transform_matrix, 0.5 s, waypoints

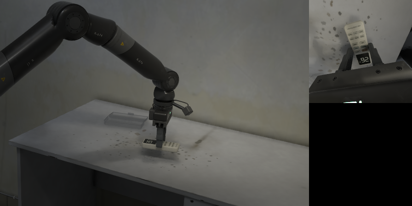R 713 168 71, 0 0 -100, -51 -86 0, 43. Camera 129 -1366 764, 32 89 -32, 95 -32 6
matrix: 0.861 -0.508 -0.003 0.713 -0.508 -0.861 0.004 0.168 -0.005 -0.002 -1.000 0.071; gripper: 0.043

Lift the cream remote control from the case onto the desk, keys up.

matrix: 0.857 -0.516 -0.004 0.715 -0.516 -0.857 -0.001 0.151 -0.003 0.003 -1.000 0.028; gripper: 0.038
